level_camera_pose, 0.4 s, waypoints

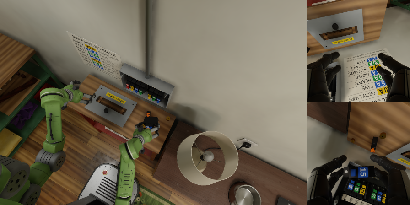R 21 928 242, 37 71 60, -93 35 15, 54, tips 18 -36 147, 18 35 146, -18 43 147, -18 -43 147. L -340 856 417, 16 82 54, -80 -22 56, 91, tips 18 53 146, 18 -53 147, -18 -53 147, -18 54 147. Base. Camera 1972, 4 92 39, 100 -4 0
R505732310537571560407535515054t500500500i500500500m500500500r500500500 L415714354516582554420478556091t500500500i500500500m500500500r500500500 B500500500

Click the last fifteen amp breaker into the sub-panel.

R500729315529562573405508531055m500455487r500545487 Lm500501500r500499500
